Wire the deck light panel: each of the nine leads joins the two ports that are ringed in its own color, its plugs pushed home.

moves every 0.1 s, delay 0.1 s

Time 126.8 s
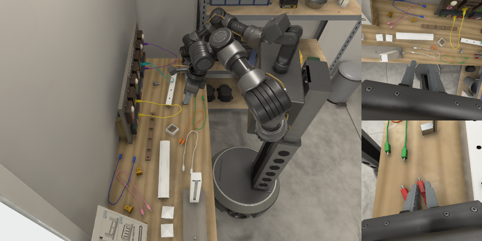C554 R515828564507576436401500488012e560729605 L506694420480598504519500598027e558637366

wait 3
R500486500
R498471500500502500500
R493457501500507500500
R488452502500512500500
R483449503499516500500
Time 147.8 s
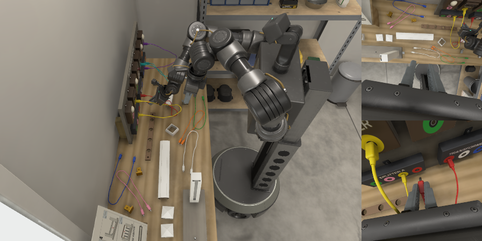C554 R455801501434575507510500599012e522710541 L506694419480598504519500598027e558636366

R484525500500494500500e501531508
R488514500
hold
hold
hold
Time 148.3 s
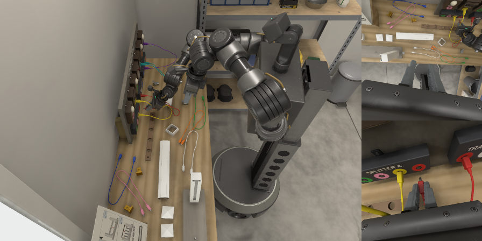C554 R449812501434575501501500600012e522722544 L506694420480598504519500598027e557636366

hold
hold
hold
hold
R493500501
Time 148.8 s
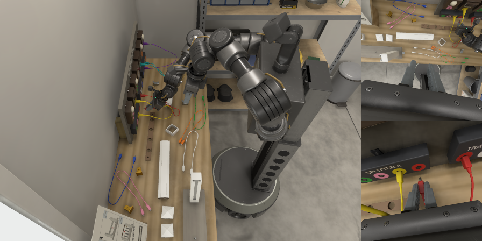C554 R449812501434575501501500600012e522722544 L506694420480598504519500598027e557636366

R486500501
R483500501500501501500
R485500500
R488500499
R491499500
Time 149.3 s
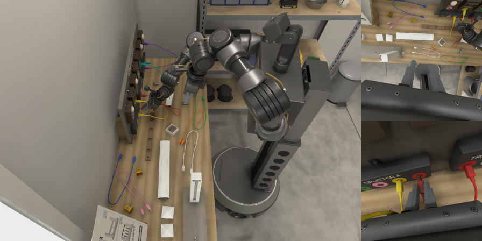C554 R443812501433574502502500600012e521724542 L506694420480598504519500598027e557636366

R495499500
hold
hold
R491500501
R487500501
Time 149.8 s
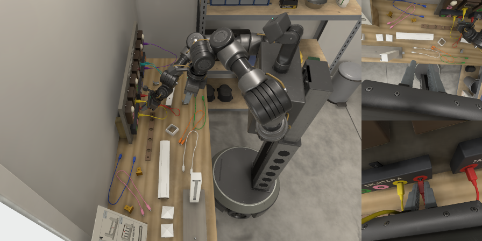C554 R442812501433575501502500600012e521724541 L506694420480598504519500598027e557636366

R484500501
R481500501
R484500501
R485500501
R490500501
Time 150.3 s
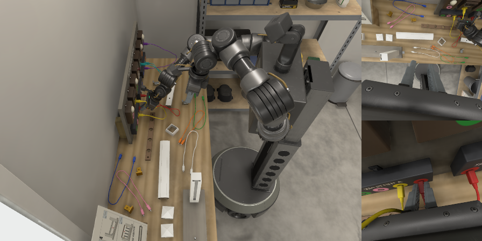C554 R441812501435576501502500600012e521725538 L507693420479598504519501598027e557636366

R495500501
R498500501
R500500501
R500500500
R500500500
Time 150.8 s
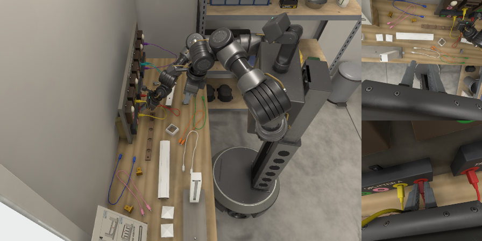C554 R441812501434575501502500600012e521725540 L506694420480598504519500598027e557636366

hold
hold
R500500500500500500514
hold
hold
hold
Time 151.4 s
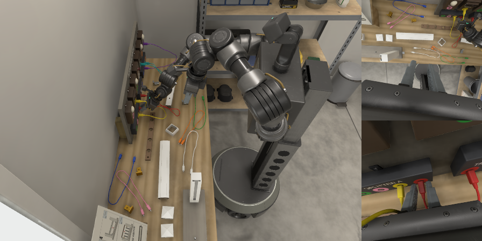C554 R441812501433574501502500600025e521725540 L506694420480598504519500598027e557636366

hold
hold
R508491500 L493508486501503503500
R515480499500498500500 L486517471502505507500
R518464494500494500500 L480524458503507509500
R516454487500489500500e504460518 L478525453503508511500e503533450
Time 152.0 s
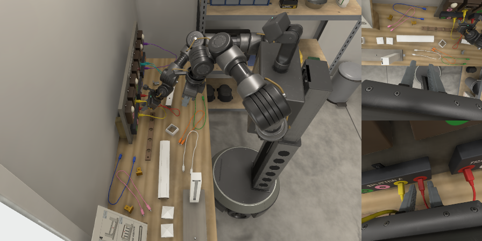C554 R444809501433574501501500600026e521722543 L503697415476597505522500597027e557639360

R515446483500485499500e506454516 L478526453503509511500
R515445482500482499500 L478526455503509511500e499547447
R517447477500481499500 L478525455503508511500e498553447
R521456469500480499500 L477526454504508511500e498559451
R526468459500479499500 L477526453504508511500e502562455
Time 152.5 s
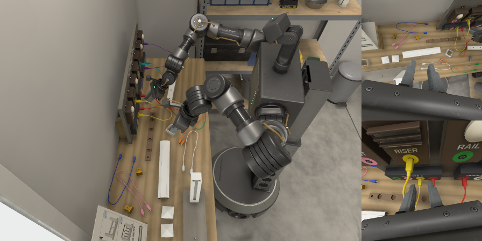C554 R450787495435575487480500598025e525702551 L493708395462591514535500594027e556660334

R531478452500479500500 L478526453505508510500e503566459
R533489448500480500500 L479525454505508510500e504567466
R534496447500481499500 L478526455505508510500e507567471
R533500448500482499500 L478526455505508510500e511562477
R534500448500483500500 L478525456505508510500e512555483
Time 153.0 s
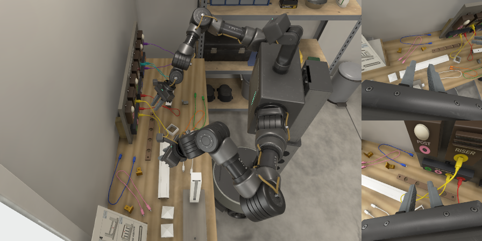C554 R466775471444575465446500584026e526694547 L481722370449581529549499587027e558692315

R534500448500483500500 L481523459505507509500
R535499448500482500500 L484519464504506508500
R535500448500481499500 L490511478502504506500
R534500449500482499500
R534501449500482499500
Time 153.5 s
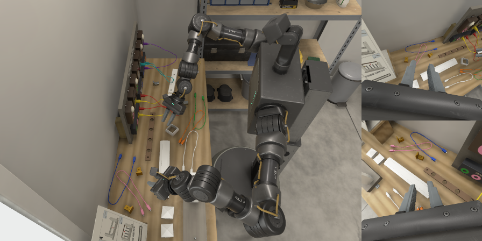C554 R482775445458576450424499564026e524694534 L472732352443571541559500581027e563711310

R534503450500481500500 L500499502500500500500
R531513454500481500500e499511468
R527524459500480500500
R519537469500481500500
R512546479500481500500
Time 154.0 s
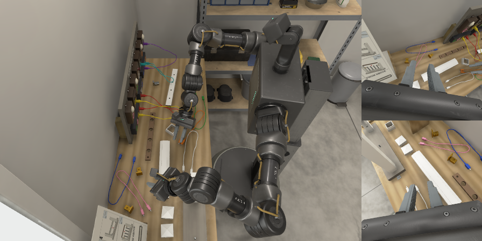C554 R497780421476576440407500537026e523699518 L471732352443571542559500581027e563711310

R506552488500482500500e496548489
R503552492500483500500e498549490
R502548494500486500500e500546490
R502538494500488500500e502541491
R502522496
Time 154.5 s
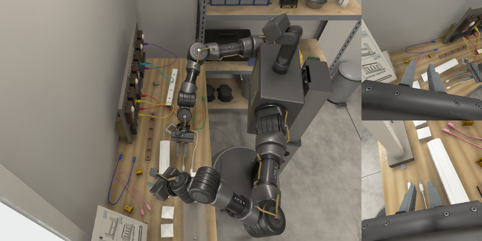C554 R500803414494577436400500509026e522720511 L471733352443571541559500581027e563712310

R501509499
hold
R500499501500500500500
hold
hold
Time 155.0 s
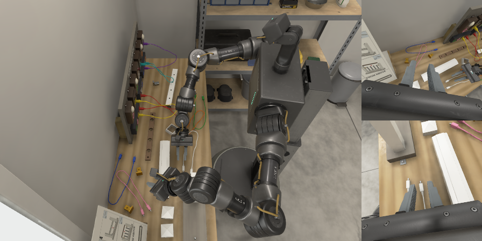C554 R501809413498577436400500503026e522727510 L471732352443571542559500581027e563711310

hold
hold
hold
hold
hold
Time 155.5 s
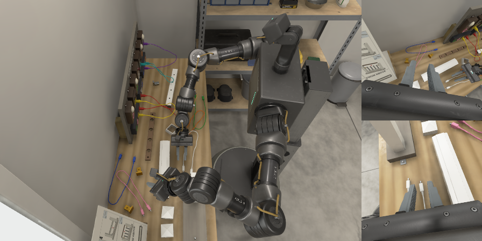C554 R501809413498577436400500502026e522727510 L471732352443571542559500581027e563711310

hold
hold
hold
hold
R502514497
R504528494e505526492
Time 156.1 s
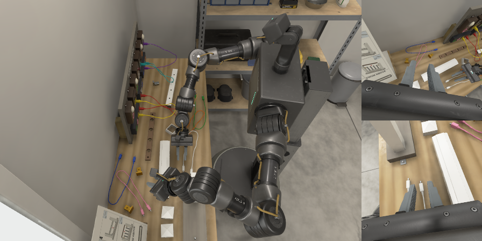C554 R501809413498577436400500502026e522727510 L471732352443571542559500581027e563711310

R507537492e507537490
R505536493e508535489
R503532494e509531491
R502524495e508525492
R501514498e505517497
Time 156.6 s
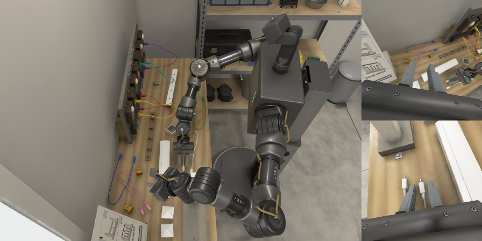C554 R503824410499577436400500502026e525741506 L471732352443571542559500581027e563711310

R500505500
hold
hold
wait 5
R500499500500500500474
hold
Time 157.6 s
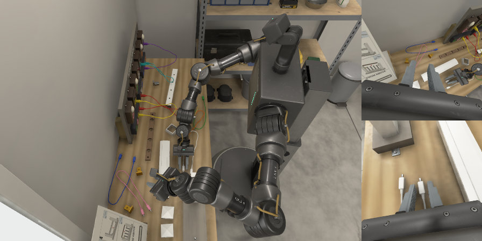C554 R503828409498577436400500502026e527745505 L471732352443571542559500581027e563711310

hold
hold
hold
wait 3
R500486500
R500472500
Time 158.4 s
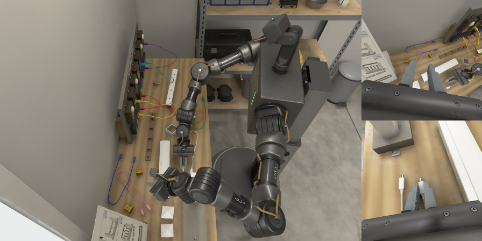C554 R503828409498577436400500502012e527745505 L471732352443571542559500581027e563711310

R501456499498501500500
R503449497497503500500
R503442495495505500500
R503439494494505500500
R502438494493506500500
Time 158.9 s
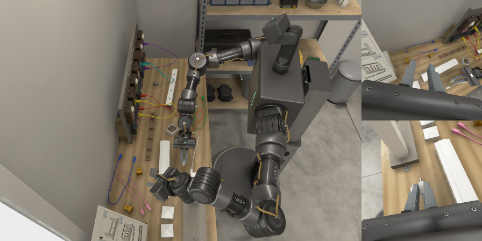C554 R503808408496574433400500506012e523733511 L471732352443571542559500581027e563711310

R502438494494506501500
R502439495494506501500
R503438494494505501500
R502438496495505500500
R501437496495506500500
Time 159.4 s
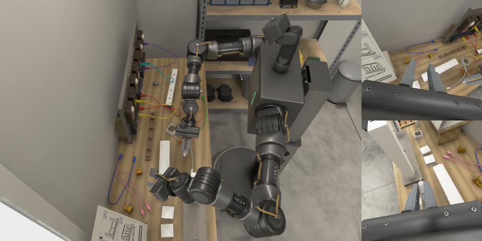C554 R505775405487566426401500517012e521718517 L471732352443571542559500581027e563711310

R501438497496506501500
R500438497496505501500
R500438498497505501500e507459501
R499439499497505501500e509458501
R499438499497505501500e510460500
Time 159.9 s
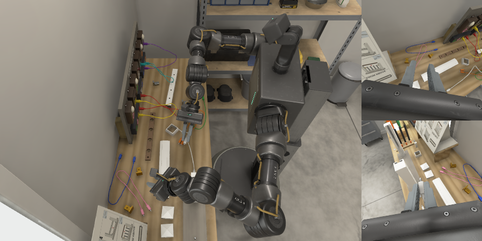C554 R505744403479561424403500526012e523701519 L471732352443571542559500581027e563711310

R499438499497505501500
R499439500498505500500
R499439500498506501500
R499438499497505501500
R500438498497505501500
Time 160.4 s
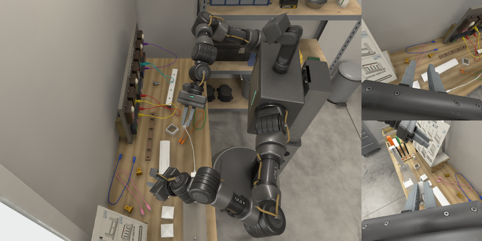C554 R504717403473558423406500534012e528682518 L471732352443571542559500581027e563711310

R499438499497505501500
R499440500497506501500
R499445500498505501500
R500453500498504501500
R500471499
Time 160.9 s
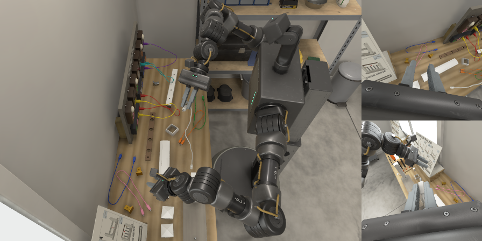C554 R503686403464554424409500542012e538665515 L471732352443571542559500581027e563711310

R500488500
hold
hold
hold
hold
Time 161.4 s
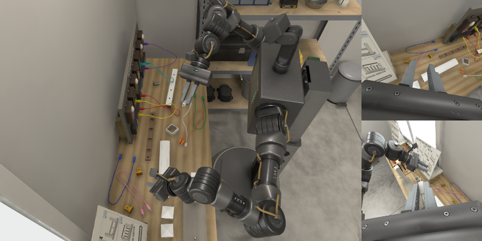C554 R503681403463553424410500543012e541662514 L471732352443571542559500581027e563711310

hold
hold
hold
hold
hold
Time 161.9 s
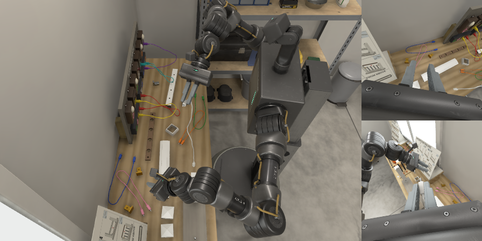C554 R503681403463553424410500543012e541662514 L471732352443571542559500581027e563711310

R501500500
hold
hold
R499500523501505500500
R497500545502509499500
